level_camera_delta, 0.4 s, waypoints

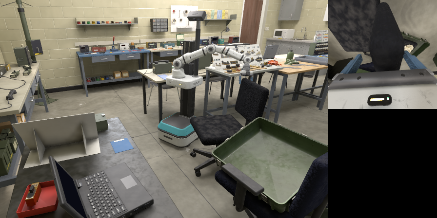R 805 572 1990, -7 93 -35, 98 13 14, 110. Base. Camera 1448, 0 39 92, 100 1 0

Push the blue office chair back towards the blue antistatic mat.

R500500500501499500461 B500500500
